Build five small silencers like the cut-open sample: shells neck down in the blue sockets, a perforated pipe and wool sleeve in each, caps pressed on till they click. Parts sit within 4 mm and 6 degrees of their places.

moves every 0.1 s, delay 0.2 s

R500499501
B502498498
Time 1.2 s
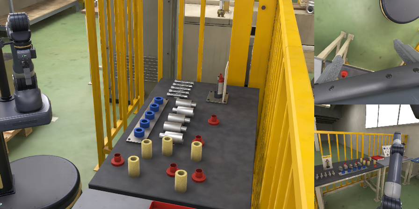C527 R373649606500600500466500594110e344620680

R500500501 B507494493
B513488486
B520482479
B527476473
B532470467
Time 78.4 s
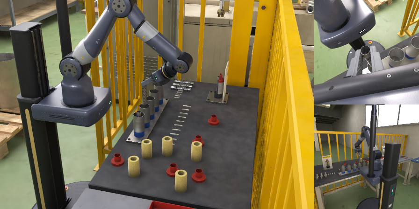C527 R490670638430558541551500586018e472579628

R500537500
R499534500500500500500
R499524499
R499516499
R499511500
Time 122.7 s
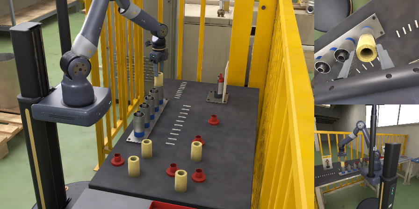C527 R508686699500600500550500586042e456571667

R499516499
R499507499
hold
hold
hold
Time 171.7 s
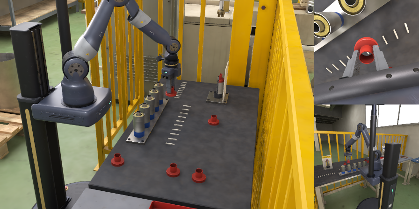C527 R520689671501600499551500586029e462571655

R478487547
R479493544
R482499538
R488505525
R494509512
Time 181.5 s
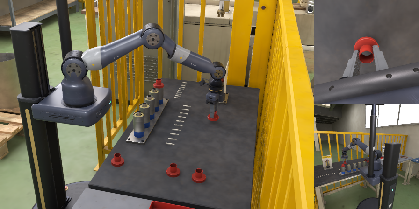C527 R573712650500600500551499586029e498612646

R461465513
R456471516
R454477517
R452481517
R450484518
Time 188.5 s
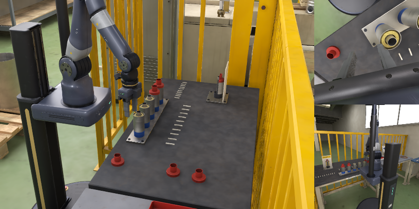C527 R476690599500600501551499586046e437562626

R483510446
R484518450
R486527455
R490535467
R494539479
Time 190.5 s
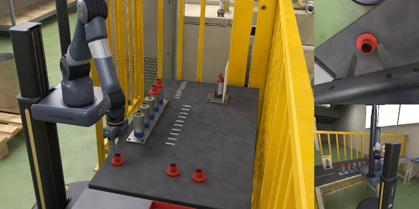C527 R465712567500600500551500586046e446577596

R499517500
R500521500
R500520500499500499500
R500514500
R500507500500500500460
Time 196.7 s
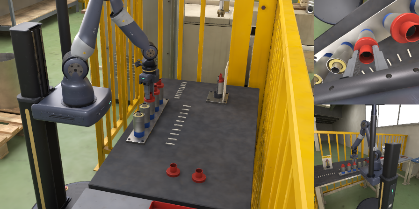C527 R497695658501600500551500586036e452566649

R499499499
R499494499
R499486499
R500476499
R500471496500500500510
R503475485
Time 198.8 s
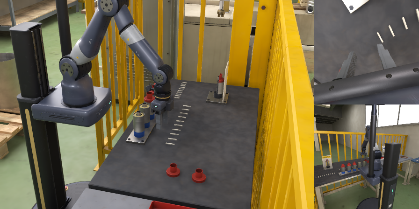C527 R512700589500600500551500586046e465578613

R512516449
R511515450
R510514453
R509512459
R507509471
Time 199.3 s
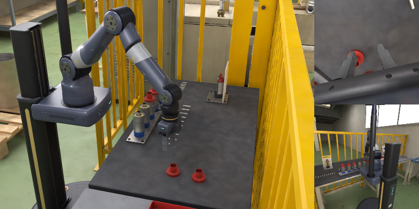C527 R518709561500600500550500586046e471593597

R504505482
R502502492
R500500498
hold
hold
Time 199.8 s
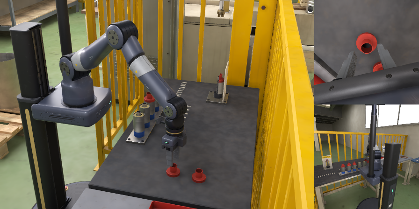C527 R521712549500600500551500586046e472599592

R499507501
R499516501
R499521501
R500519500
R500513500
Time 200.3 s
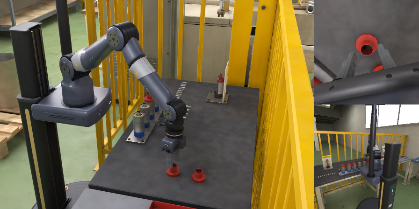C527 R521717549500600500551500586046e474602590

R500506500500500500460
R499501501500500500460
R499500501500500500460
R499499501500500500464
hold
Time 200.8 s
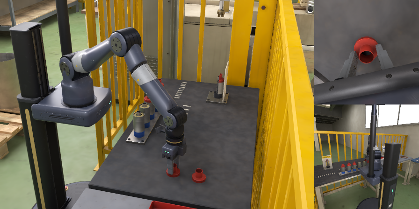C527 R521722549500600500551500586032e475605590

hold
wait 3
R499495500
R498490502
R496485510
R492482521
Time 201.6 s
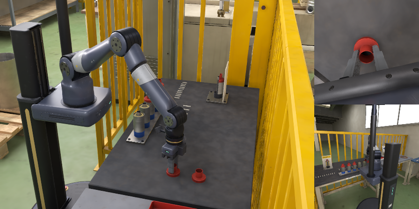C527 R521721549500600500551500586028e475604590

R488478532
R484476541
R483475546
R483476547
R482476548
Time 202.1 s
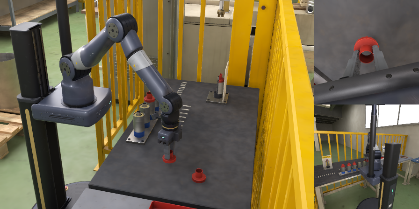C527 R516711565500600499551500586028e469588601

R482477548
R482477547
R482477548
R483478548
R483478548
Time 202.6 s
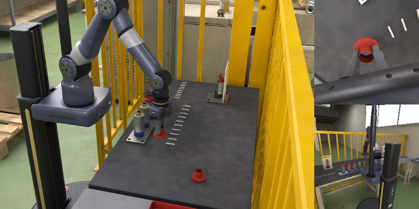C527 R507698591500600499550501586028e459573618

R482479548
R481480549
R482482549
R483485548
R484491546
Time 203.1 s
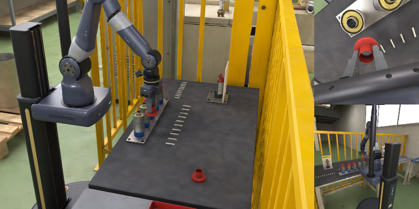C527 R498687617500600499551501586028e445563634

R485498540
R490504526
R495508513
R499507504
hold
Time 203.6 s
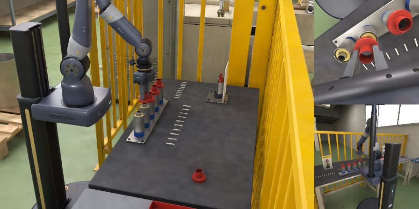C527 R491686637500600499550500586028e439561641

hold
hold
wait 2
R501500499
hold
hold
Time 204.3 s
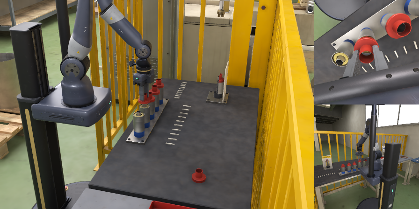C527 R491687637500600500550500586028e440561641

hold
R499504499500501499500
R499509499
R500513499
R500513499
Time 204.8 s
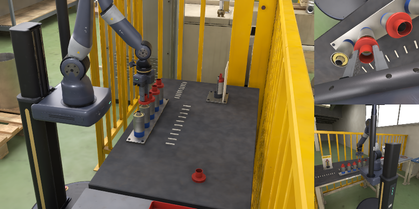C527 R491689637501600500551500586028e442562640

R499513499
R499512500
R500511500
R499509500
hold
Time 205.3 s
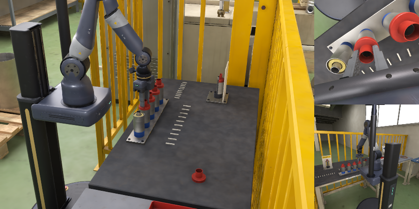C527 R491695637501600500551500586028e448564640

hold
R499504499
R499500499
R499496499
R499492500
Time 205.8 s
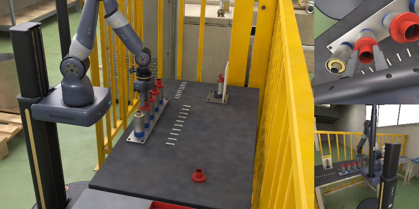C527 R491695637501600500551500586028e448564640

R500492500
hold
hold
hold
R499503499
R499507499500500500510
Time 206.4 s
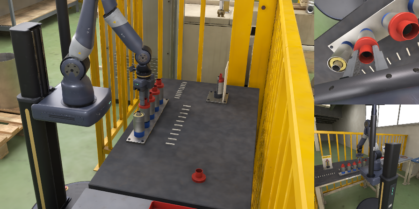C527 R491693637501600500551500586028e446563640

R500505500500500500508
R500501500
R499500500
R499499499
R499494500
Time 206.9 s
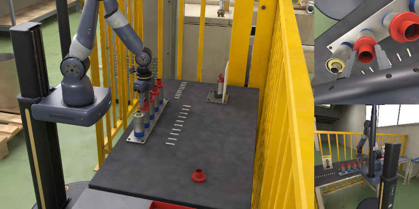C527 R491695637501600500551500586036e448564640

R500486500
R500476499
R501470496500500500510
R506476487
R513486476
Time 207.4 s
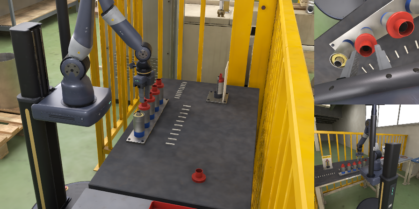C527 R491686637501600500551500586036e439561640

R520499465
R524508457
R526513454
R526515454
R526516454
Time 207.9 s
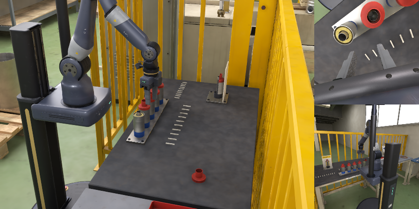C527 R502686618501600500551499586046e448564633

R526516454
R526516454
R526516454
R525516455
R526516454
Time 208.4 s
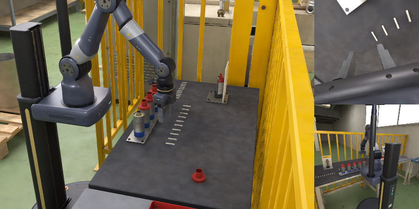C527 R516694593500600500551500586046e463575619

R526515455
R526515455
R526516455
R525516456
R525515455
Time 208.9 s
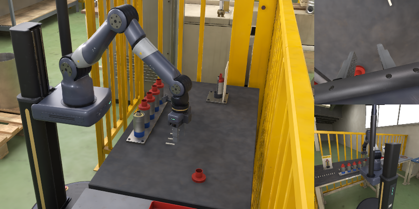C527 R530703568500600500551500586046e474591604

R525515455
R523514459
R521512464
R515508474
R509505484
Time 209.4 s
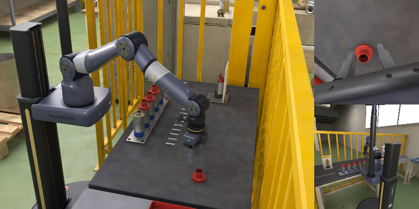C527 R543711545500600500551500586046e482614591

R504502493
hold
hold
hold
hold
hold
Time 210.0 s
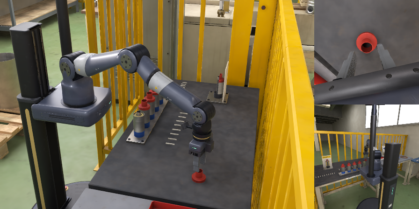C527 R545712541501600500551500586046e483621589

R499498501
R498498501
hold
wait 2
R500508501
R500517501500499500500
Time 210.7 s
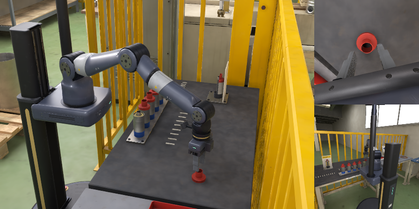C527 R545712541501600500551500586046e483620589

R499521501
R499519500
R499514500
R500506500500500500460
R500501500500500500460
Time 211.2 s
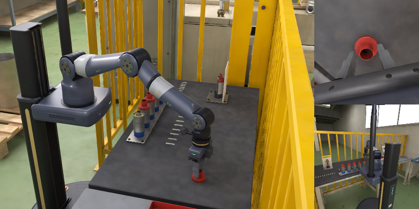C527 R545721541500600500550500586046e485626588

R499500501500500500460
hold
hold
hold
R499494500
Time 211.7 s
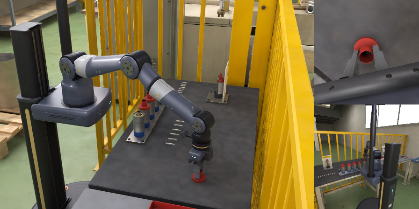C527 R545722541500600500550500586028e485627588

R498489502
R492485509
R485483518
R477478528
R471475536
R468475540
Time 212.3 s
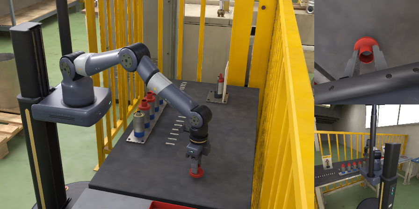C527 R541716546500600500551500586028e481612592

R466476541
R466476541
R467476540
R466477540
R466477541
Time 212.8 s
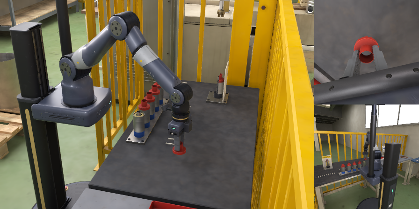C527 R524703568501600499550500586028e470586605

R466478541
R466478541
R466479541
R466480542
R466483541
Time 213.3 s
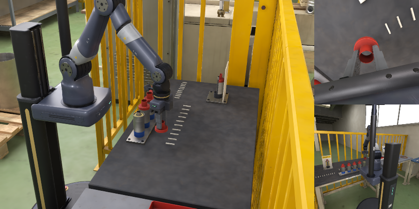C527 R506691590501600499550500586028e454569620

R466485542
R468490539
R472497534
R481504523
R491509511
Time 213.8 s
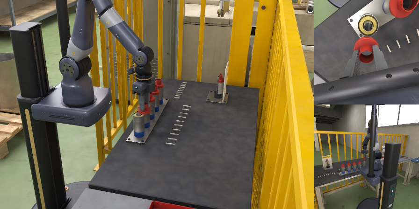C527 R489684612501600499550500586028e437561633

R497507503
hold
R500499500
hold
hold
hold
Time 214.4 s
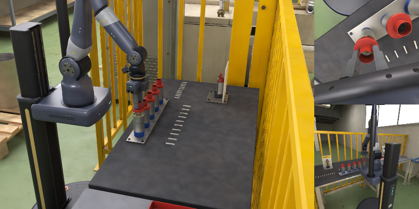C527 R485687617500600500550500586028e437561634

R500500499
hold
R500500499
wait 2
R500505500
R500510500
R500513500
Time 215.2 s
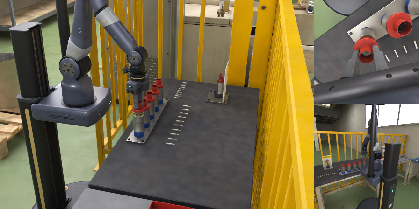C527 R485688617500600500550500586028e438561633

R500513499
R499513500
R499512500
R499511500
R499509500
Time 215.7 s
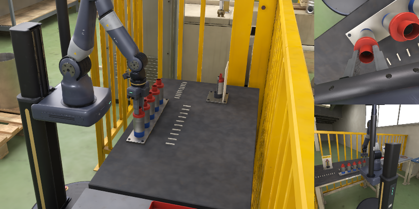C527 R485695617500600500550500586028e445563631

R500509500500501500500
hold
R499504500
R499500500
R499496500
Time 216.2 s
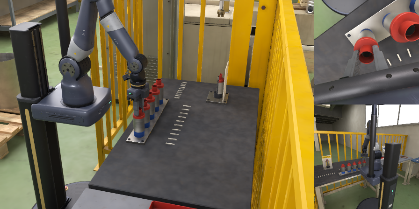C527 R485695617501600500551500586028e446564631

R500492500
hold
R499496500
hold
hold
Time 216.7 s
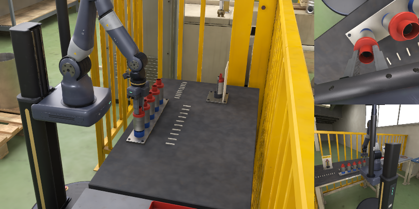C527 R485693617500600500551500586028e444563632

hold
R500503499
R500507499500500500510
R500505500500500500508
R499501500
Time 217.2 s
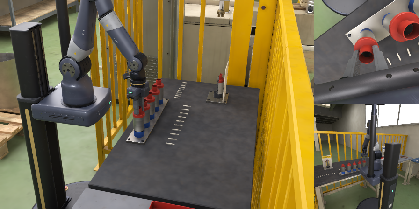C527 R485695616500600500551500586031e445563631

R499500500
R499499500
R500494500
R500486500
R499474500
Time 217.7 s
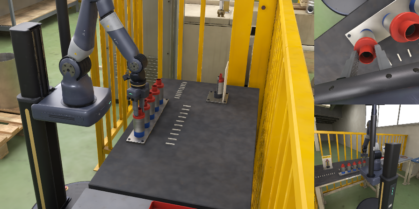C527 R485694617500600500551500586036e445563631

R496463500500500500534
R486458503
R476459506
R468467508
R466477508
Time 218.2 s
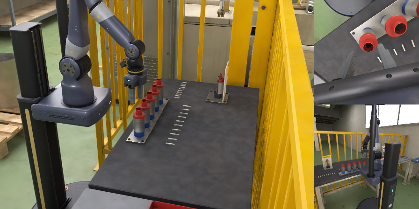C527 R480676618501600500551500586056e423558639

R473485507
R484491504
R493496502
hold
hold
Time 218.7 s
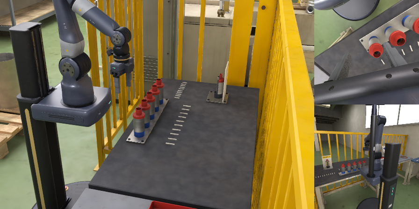C527 R468668621501600500551500586070e406558645

hold
hold
hold
hold
hold
